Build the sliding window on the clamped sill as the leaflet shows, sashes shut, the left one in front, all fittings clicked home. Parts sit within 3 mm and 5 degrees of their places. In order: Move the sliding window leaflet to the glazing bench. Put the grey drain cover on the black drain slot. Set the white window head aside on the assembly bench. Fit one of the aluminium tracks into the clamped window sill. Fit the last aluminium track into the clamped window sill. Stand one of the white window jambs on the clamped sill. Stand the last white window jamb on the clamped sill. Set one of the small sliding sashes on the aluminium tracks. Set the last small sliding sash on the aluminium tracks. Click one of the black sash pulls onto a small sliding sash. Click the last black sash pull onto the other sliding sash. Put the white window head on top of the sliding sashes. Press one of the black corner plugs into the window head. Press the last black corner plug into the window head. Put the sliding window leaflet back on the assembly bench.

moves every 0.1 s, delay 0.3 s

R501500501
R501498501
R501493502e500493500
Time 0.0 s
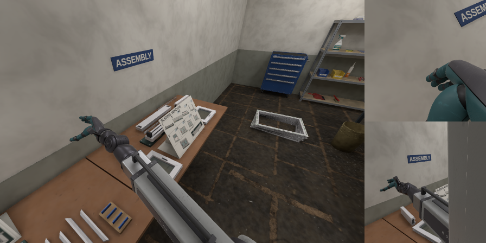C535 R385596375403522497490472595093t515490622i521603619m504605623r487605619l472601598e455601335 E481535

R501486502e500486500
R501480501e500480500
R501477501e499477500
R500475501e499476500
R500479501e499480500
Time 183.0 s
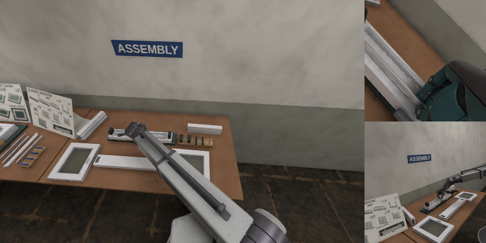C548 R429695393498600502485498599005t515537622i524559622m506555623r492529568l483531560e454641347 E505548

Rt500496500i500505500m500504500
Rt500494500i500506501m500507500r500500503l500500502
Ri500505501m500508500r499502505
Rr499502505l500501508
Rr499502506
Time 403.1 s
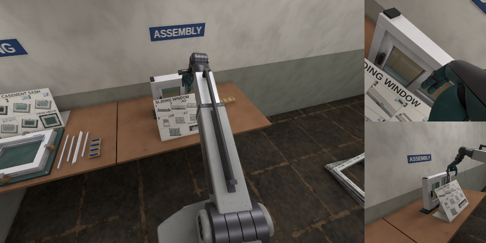C548 R508629434498600496470503595060t515510622i524585623m507585623r491532579l482532570e524584387 E485548

R502486520512502500500
R508494508507503500500
R507498503
hold
hold
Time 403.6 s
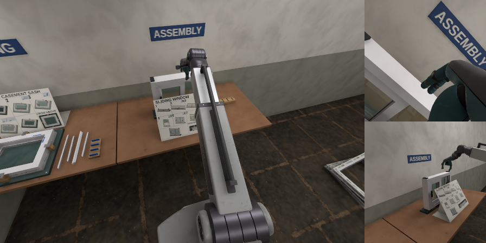C548 R506616450499597525470476592060t515510622i524585623m507585623r491532579l482532570e522581390 E485548

hold
hold
hold
R501501501
hold
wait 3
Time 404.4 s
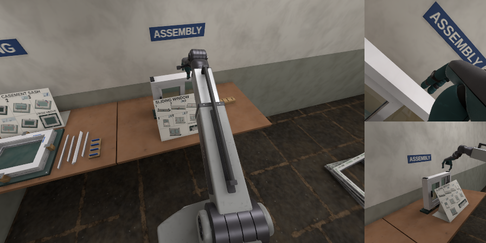C548 R508616451500596528471473592060t515510622i524585623m507585623r491532579l482532570e523582389 E485548

hold
hold
hold
hold
hold
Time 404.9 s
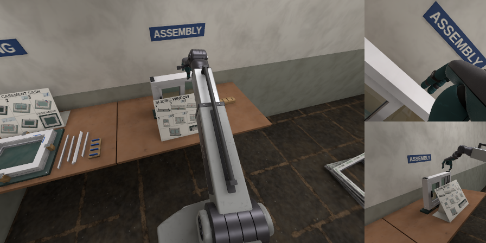C548 R508616451500596528471473592060t515510622i524585623m507585623r491532579l482532570e523582389 E485548

hold
hold
hold
hold
hold
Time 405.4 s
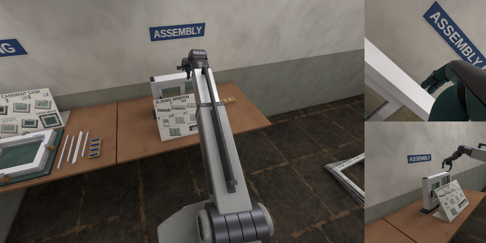C548 R508616451500596528471473592060t515510622i524585623m507585623r491532579l482532570e523582389 E485548

done
